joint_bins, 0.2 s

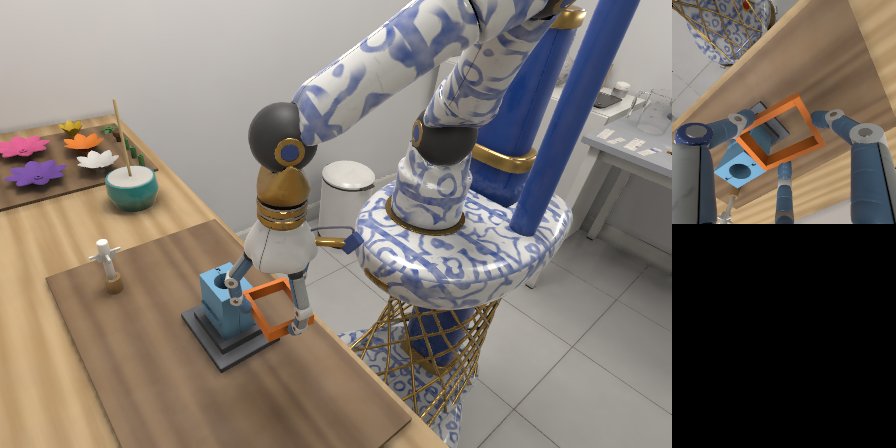R joints -58 32 -63 117 37 53 -47, 451 50 148, 1 1 -100, 94 35 1, 73, tips 0 -45 146, 36 21 146, -40 24 146. Torso joints 493. Base. Camera 706 392 602, -58 -57 -59, -74 66 9

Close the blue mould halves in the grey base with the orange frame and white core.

148 119 126 118 113 138 106 104 128 128 128 128 128 128 128 128 128 128 128 128 128
